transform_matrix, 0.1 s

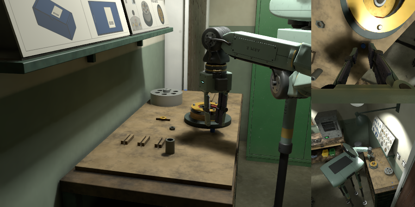R 531 39 915, 0 0 -100, -100 0 0, 28. Camera 997 931 1244, -29 -92 -27, -95 30 -1
matrix: -0.005 -1.000 0.000 0.531 -1.000 0.005 0.002 0.039 -0.002 0.000 -1.000 0.915; gripper: 0.028

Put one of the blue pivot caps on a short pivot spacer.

matrix: -0.005 -1.000 0.000 0.531 -1.000 0.005 0.001 0.039 -0.001 0.000 -1.000 0.913
